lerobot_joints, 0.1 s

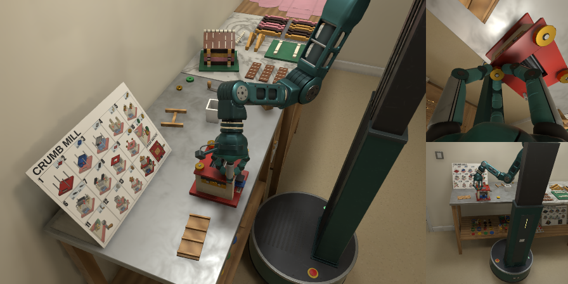R joints -55 18 95 31 -87 132, 282 385 993, 0 -1 -100, 33 -95 1, 21, tips 0 -19 152, 17 10 152, -16 9 152. Torso joints 837. Base. Camera 89 965 1700, 28 -67 -69, -92 -39 0
{"j1.pos": -54.8, "j2.pos": 17.5, "j3.pos": 94.8, "j4.pos": 31.3, "j5.pos": -87.2, "j6.pos": 131.6, "grip.pos": 14, "thumb_x.pos": 0.0, "thumb_y.pos": -18.9, "thumb_z.pos": 152.4, "index_x.pos": 16.6, "index_y.pos": 9.6, "index_z.pos": 152.0, "middle_x.pos": -16.2, "middle_y.pos": 9.4, "middle_z.pos": 152.0, "t1.pos": 837.2, "forward.pos": 0.0, "left.pos": 0.0, "turn_left.pos": 0.0}

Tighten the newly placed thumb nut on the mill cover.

{"j1.pos": -58.4, "j2.pos": 14.1, "j3.pos": 100.2, "j4.pos": 16.6, "j5.pos": -77.9, "j6.pos": 155.7, "grip.pos": 4, "thumb_x.pos": 0.0, "thumb_y.pos": -6.9, "thumb_z.pos": 147.6, "index_x.pos": 3.4, "index_y.pos": 2.0, "index_z.pos": 145.7, "middle_x.pos": -3.3, "middle_y.pos": 2.0, "middle_z.pos": 145.1, "t1.pos": 837.3, "forward.pos": 0.0, "left.pos": 0.0, "turn_left.pos": 0.0}
